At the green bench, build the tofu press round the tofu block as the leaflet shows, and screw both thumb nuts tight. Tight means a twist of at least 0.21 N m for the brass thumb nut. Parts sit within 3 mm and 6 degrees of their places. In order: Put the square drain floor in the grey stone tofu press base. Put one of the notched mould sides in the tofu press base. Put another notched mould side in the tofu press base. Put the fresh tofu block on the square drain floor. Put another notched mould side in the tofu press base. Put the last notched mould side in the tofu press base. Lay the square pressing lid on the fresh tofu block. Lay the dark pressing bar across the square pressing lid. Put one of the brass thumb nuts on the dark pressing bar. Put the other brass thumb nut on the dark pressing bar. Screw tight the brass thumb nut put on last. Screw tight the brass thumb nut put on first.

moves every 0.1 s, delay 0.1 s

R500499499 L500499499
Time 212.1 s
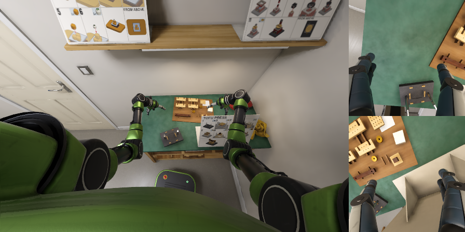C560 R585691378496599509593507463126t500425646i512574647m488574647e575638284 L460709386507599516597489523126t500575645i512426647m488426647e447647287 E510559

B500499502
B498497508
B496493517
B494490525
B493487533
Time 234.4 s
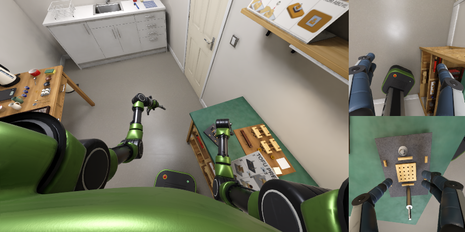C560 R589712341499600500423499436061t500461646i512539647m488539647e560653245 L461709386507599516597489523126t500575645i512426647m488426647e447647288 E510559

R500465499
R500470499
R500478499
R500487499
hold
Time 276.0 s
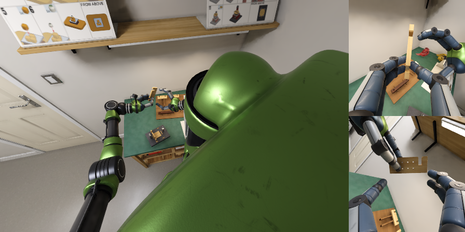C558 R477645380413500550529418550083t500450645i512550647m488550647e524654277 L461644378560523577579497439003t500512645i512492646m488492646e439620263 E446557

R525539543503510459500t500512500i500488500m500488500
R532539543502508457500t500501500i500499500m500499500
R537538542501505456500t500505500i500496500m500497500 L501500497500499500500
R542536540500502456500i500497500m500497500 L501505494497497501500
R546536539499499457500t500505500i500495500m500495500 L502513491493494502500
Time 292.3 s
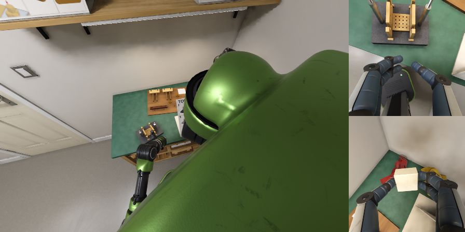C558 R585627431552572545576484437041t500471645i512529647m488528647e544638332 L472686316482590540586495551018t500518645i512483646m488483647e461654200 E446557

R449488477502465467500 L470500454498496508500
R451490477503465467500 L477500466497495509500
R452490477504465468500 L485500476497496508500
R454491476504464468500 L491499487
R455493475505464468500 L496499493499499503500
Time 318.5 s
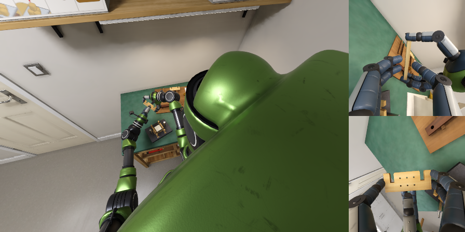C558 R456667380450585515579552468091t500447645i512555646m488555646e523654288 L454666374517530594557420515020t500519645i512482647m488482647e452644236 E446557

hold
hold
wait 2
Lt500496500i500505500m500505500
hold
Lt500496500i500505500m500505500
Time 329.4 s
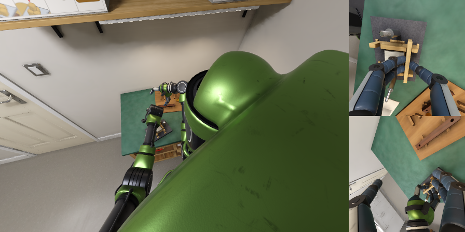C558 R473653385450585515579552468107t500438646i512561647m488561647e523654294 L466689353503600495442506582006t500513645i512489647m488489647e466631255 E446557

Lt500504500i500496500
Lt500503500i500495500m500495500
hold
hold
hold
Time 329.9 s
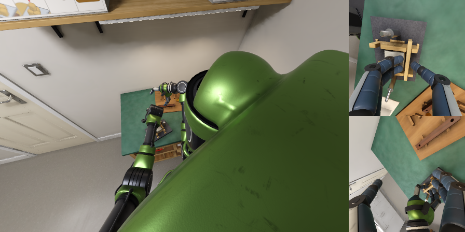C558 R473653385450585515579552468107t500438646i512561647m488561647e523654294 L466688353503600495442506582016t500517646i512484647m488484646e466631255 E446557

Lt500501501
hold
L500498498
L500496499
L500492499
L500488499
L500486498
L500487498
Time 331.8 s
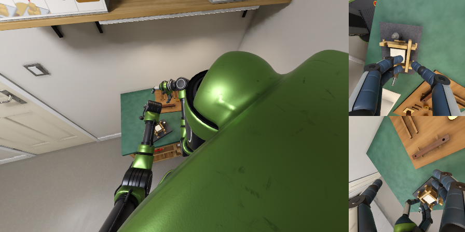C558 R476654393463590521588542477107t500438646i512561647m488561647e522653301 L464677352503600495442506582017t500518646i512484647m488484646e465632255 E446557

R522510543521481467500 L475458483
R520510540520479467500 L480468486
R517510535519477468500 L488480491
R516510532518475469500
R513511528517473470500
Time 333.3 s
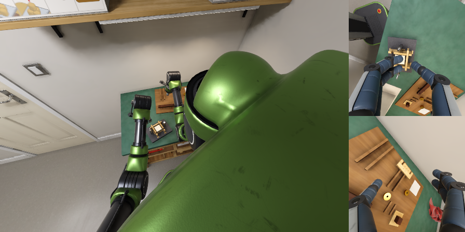C558 R493669430500566575529428563107t500438646i512561647m488561647e516647319 L455661347503600495442506582017t500518646i512484647m488484646e462633253 E446557

R503510512503464475500
R503510511501464475500
R503510511500464475500
R503510511499464475500
R503509512498463476500
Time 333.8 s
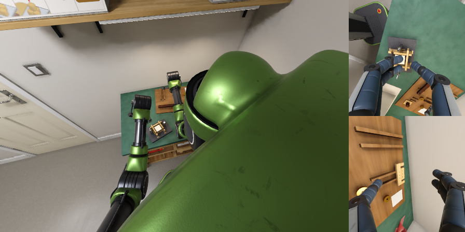C558 R494673435486565574477425562107t500438646i512561647m488561647e516645323 L455661347503600495442506582017t500518646i512484647m488484646e462633253 E446557

R504509513496464475500
R505509514495464475500
R505510515494465474500
R505509516493465474500
R505509518492466473500
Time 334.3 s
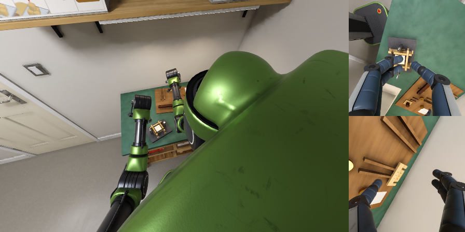C558 R495678441475577559424447537107t500438646i512561647m488561647e514640332 L455661347503600495442506582017t500518646i512484647m488484646e462633253 E446557

R507509519490467473500
R508510522489468472500
R509510524489470472500
R509514523490474475500
R508517519492479479500
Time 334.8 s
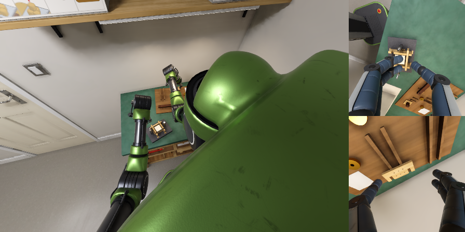C558 R498683450485591538401484500107t500438646i512561647m488561647e509629346 L455661347503600495442506582017t500518646i512484647m488484646e462633253 E446557

R506518512495486485500
R504516506497492491500
R502510501
R501505499
hold
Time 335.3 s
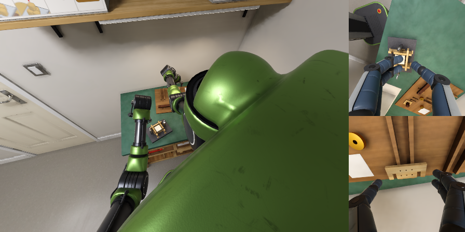C558 R500690454495595530401500485107t500438646i512561647m488561647e507622352 L455661346503600495442506582017t500518646i512484647m488484646e462633253 E446557

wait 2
R500499498
R500500498
R499502499501500501500
R499503499
R500504499
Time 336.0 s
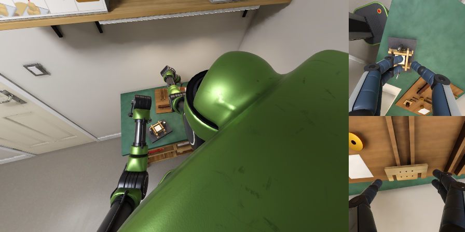C558 R500691455495595530401500485107t500438646i512561647m488561647e507622352 L455661346503600495442506582017t500518646i512484647m488484646e462633253 E446557

R500505498
R501506498
R501506498
R500506498
R500506498
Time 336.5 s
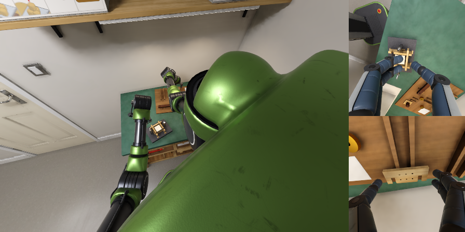C558 R500694455495595531401499485107t500438646i512561647m488561647e507622353 L455661346503600495442506582017t500518646i512484647m488484646e462633253 E446557

R500507498
R500506498
R500505498
hold
R501501498
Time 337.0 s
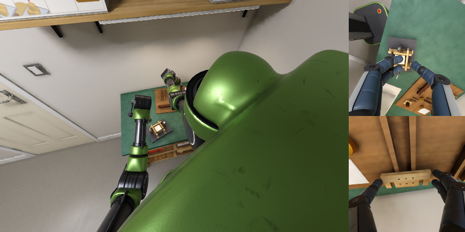C558 R500697455495595531401499485107t500438646i512561647m488561647e506620354 L455661346503600495442506582017t500518646i512484647m488484646e462633253 E446557

R501499498
hold
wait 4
R500497497
hold
hold
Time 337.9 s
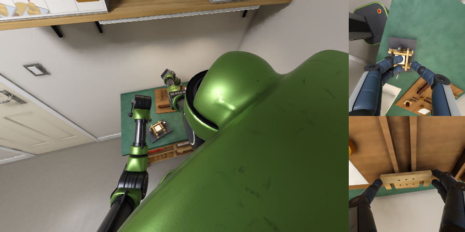C558 R500697455495595531401499485107t500438646i512561647m488561647e506620354 L455661346503600495442506582017t500518646i512484647m488484646e462633253 E446557

hold
Rt500501500 Lm500499500
Rt500505500i500496500m500496500 Lt500502500i500498500m500498500
hold
Rt500505500i500495500m500496500
R501498498t500505500i500495500m500495500
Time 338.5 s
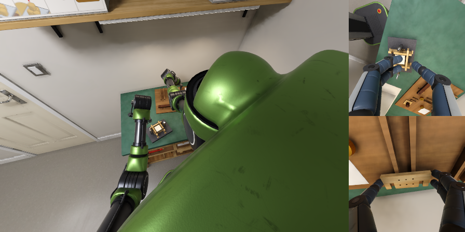C558 R500697455495595531401499485098t500442645i512558647m488558647e506621353 L455661346503600495442506582020t500519646i512482647m488482647e462633253 E446557

Rt500505500i500495500
Rt500505500i500495500m500495500
Rt500502500i500499500m500499500
Rt500506501i500496501m500496501
Rt500511501i500493501m500493501
Rt500513501i500490501m500490501
R500495498t500512500 L500499501501499498500
R500489498i500489500m500490500 L501499506504497494500
R498480497501501501500 L500498516508494488500
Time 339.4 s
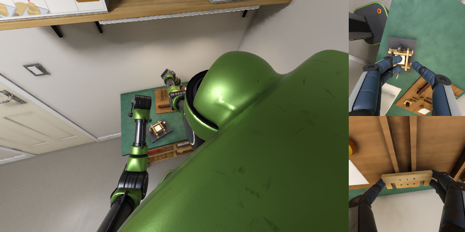C558 R500697455495595531401499485091t500447646i512555647m488555647e507621353 L455661347504600495442506581020t500520646i512482647m488482647e462633253 E446557

R494469494502502504500 L500498527514491480500
R488463486505506509500 L501497536518488474500
R480460477508511517500 L501497541521486470500
R475462467511516524500 L501497544522484468500
R474465460512519529500 L502498545523484468500
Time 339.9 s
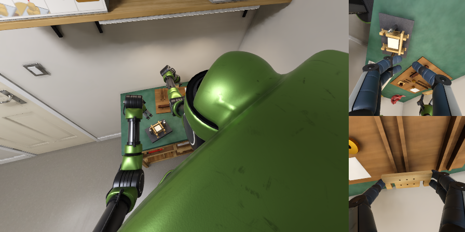C558 R496684451487592537401489492091t500446645i512554646m488554646e509632342 L456660360532593518433508574020t500520646i512482647m488482647e456632254 E446557

R477470455512521532500 L502498545523484467500
R480475452510522534500 L502498545523484467500
R483478450509522536500 L502499545523484467500
R484481449507522537500 L502499544522484468500
R483483448505522537500 L502500537520486473500
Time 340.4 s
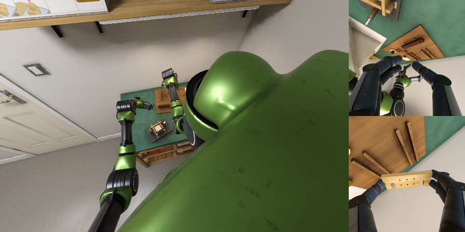C558 R486673434463573557417447515091t500446645i512554646m488554646e515646321 L458659380559561552425519563021t500520646i512482647m488482647e451631255 E446557

R482484447503522538500 L501499529516489479500
R479485446500521538500 L501499518510492486500
R476485445498520539500
R471485446495518538500 L501500502503498497500
R467486448493516537500
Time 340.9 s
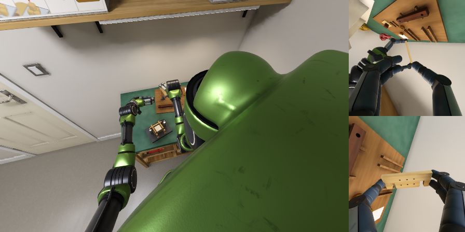C558 R479667415452552571456416531091t500446645i512554646m488554646e520652302 L458659390563537568423527557020t500520646i512482647m488482647e450630256 E446557

R469487455493513532500
R474490465493510526500
R482493477495506517500 L500499499
hold
R496498494499501504500
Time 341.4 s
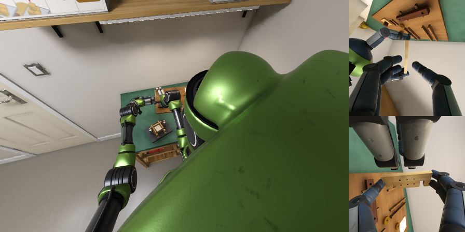C558 R468662399447537576500410544091t500446645i512554646m488554646e524654287 L458659391563535569423527557020t500520646i512482647m488482647e450630257 E446557

hold
L500499498
hold
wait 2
R500500499
hold
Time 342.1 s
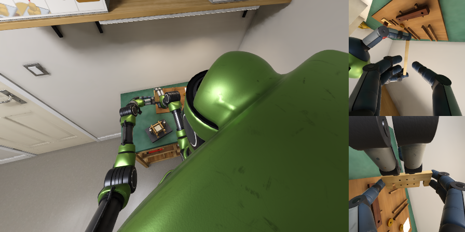C558 R467662398446537576502411545091t500446645i512554646m488554646e524654286 L458659391563535569423527557020t500520646i512482647m488482647e450630257 E446557

hold
R500499499
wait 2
L503499500
L506499503499500500500
L510501507499499501500
L513502510
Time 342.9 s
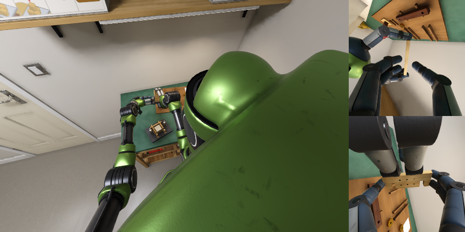C558 R467662398446537576502411545091t500446645i512554646m488554646e524654286 L459659391563536569423527557020t500520646i512482647m488482647e451629258 E446557

L513503511
L511503509
L507502505
hold
hold
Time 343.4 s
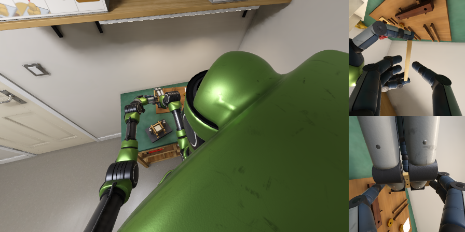C558 R467662398446537576502411545091t500446645i512554646m488554646e524654286 L463660395562537569422527556020t500520646i512482647m488482647e452625261 E446557

hold
Lt500495500i500504500m500504500
Lt500494500i500505500m500505500
Lt500494500i500505500m500505500
Lt500494500i500505500m500505500
Lt500494500i500505500m500505500
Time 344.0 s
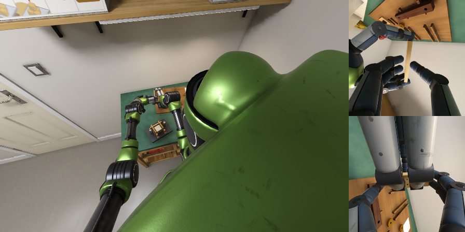C558 R467662398446537576502411545091t500446645i512554646m488554646e524654286 L463660395562537569422527556010t500514646i512486647m488486647e452625261 E446557

Lt500499500i500505500m500505500
Li500505500m500505500
Lt500495498i500502499m500502499
Lt500489496i500504498m500504498
Lt500484493i500507496m500507496
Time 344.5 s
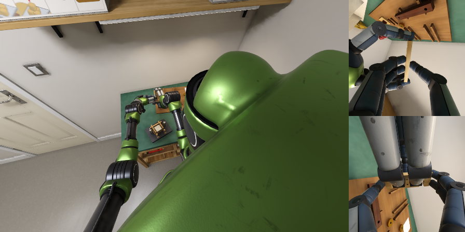C558 R467662398446537576502411545091t500446645i512554646m488554646e524654286 L463660395562537569422527556005t500512646i512490647m488490647e452625261 E446557

Lt500485493i500509496m500509496
Li500510496m500510496
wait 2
Rt500506501i500495501m500495501
Rt500499500i500500501m500499500
Rt500498500i500501500m500502500
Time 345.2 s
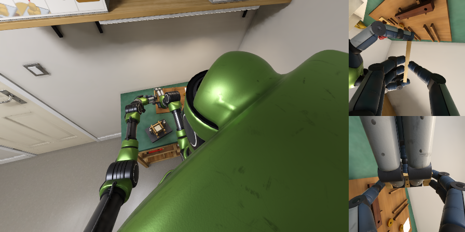C558 R467662398446537576502411545092t500446645i512555646m488555647e524654286 L463660396562537569422527556003t500510645i512490646m488490647e452625261 E446557

Rt500497500i500503500m500503500
Rt500497500i500504500m500504500
Rt500493500i500507500m500506500
Ri500505500m500504500
Rt500496500
